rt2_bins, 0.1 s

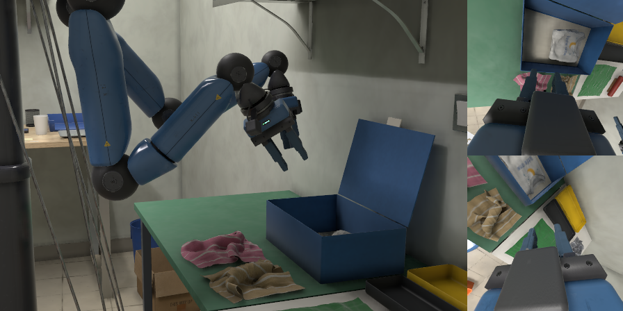R 467 -273 1107, 58 0 -82, 75 -41 53, 38. L 616 65 1080, 14 -25 -96, -1 -97 25, 34. Base. Camera -43 -1389 1334, 32 93 -18, 95 -32 0

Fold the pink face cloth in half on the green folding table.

0 128 128 128 128 128 128 153 128 128 128 128 128 128 164 128 126 128
